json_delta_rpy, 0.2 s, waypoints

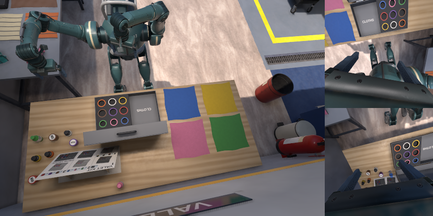R 410 -406 432, 0 0 -100, 0 100 0, 110. L 353 -5 513, 0 0 -100, -38 -92 0, 110. Base. Camera 937 33 1287, -30 14 -94, 16 98 10

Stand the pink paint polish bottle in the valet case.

{"right": {"position": {"x": 0.1, "y": 0.4, "z": 0.4}}, "left": {"position": {"x": 0.1, "y": 0.6, "z": 0.0}}, "base": {"forward": 9.5, "left": -22.3, "turn_left": 0.5}}
